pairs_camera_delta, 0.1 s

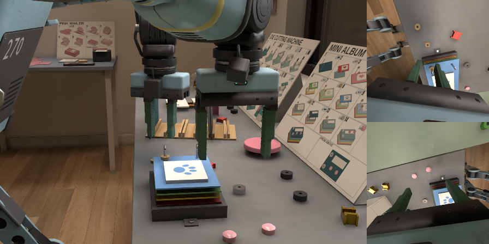R 77 42 595, 0 96 27, -99 3 -11, 87. L -46 19 815, 1 97 25, 94 8 -32, 34. Base. Camera 348, 0 -96 -27

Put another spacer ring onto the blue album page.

R: position x=+0 y=+0 z=+0 | L: position x=-11 y=+8 z=+46 rotation rx=-1.5 ry=-9.8 rz=-2.3 | base forward=+0 left=+0 turn_left=+0.0
